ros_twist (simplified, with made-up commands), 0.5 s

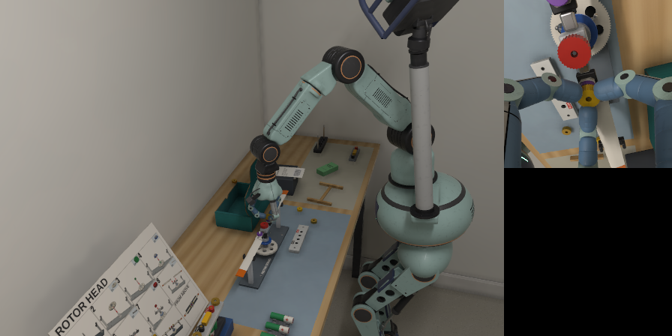R 377 335 123, -1 0 -100, 69 -73 -1, 15, tips 0 -15 132, 15 6 132, -14 8 132. Base. Camera -67 1576 1040, 32 -81 -48, -94 -34 -6

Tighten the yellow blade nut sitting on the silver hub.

twist: {linear: {x: -0.001, y: 0.000, z: 0.000}, angular: {x: 0.00, y: 0.00, z: -2.20}}
gripper: {position: 0.000}
thumb: {thumb_x: 0.000, thumb_y: 0.000, thumb_z: 0.000}
index: {index_x: -0.002, index_y: 0.002, index_z: 0.000}
middle: {middle_x: 0.000, middle_y: 0.000, middle_z: 0.000}
cmd_vel: {linear: {x: 0.000, y: 0.000}, angular: {z: 0.000}}
